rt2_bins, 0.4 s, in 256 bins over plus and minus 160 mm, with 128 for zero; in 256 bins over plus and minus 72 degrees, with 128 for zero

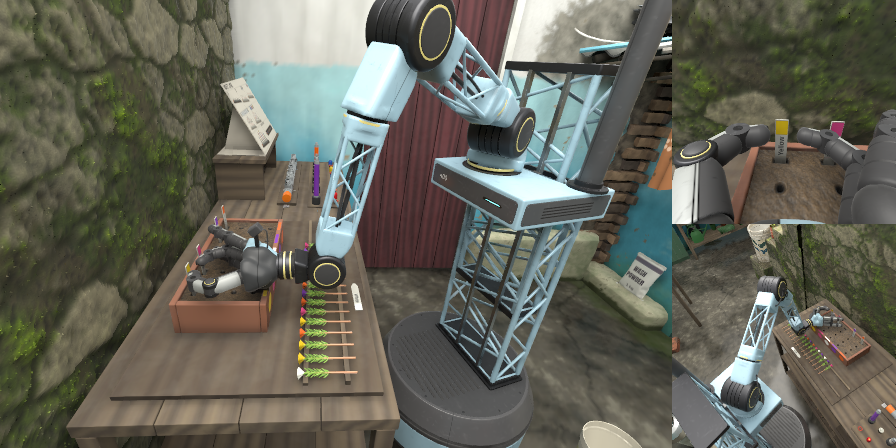R 883 101 142, 96 -27 -5, -27 -96 -1, 32, tips 0 -29 158, 30 123 159, 0 26 160, -30 124 158. Camera 812 753 553, -31 -84 -44, -94 33 4

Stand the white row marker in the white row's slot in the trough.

0 64 138 131 119 158 136 201 128 128 128 128 128 128 128 128 128 128 128 128
